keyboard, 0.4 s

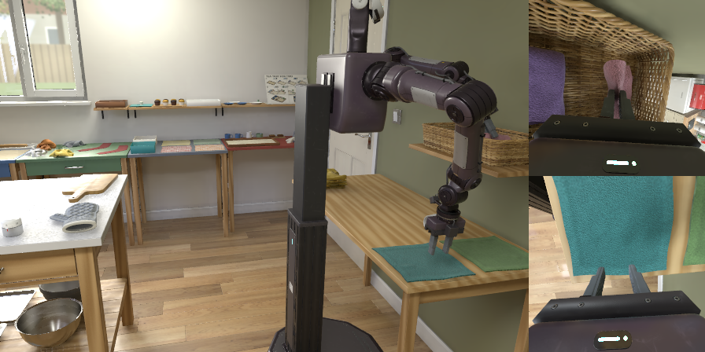R 579 585 1182, -3 99 14, 98 0 20, 42. L 860 247 1457, 36 82 -44, 17 -52 -83, 8. Base. Camera 676, 0 27 96, 100 0 0

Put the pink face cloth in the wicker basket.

L> a3 f7 w10 k1 x2
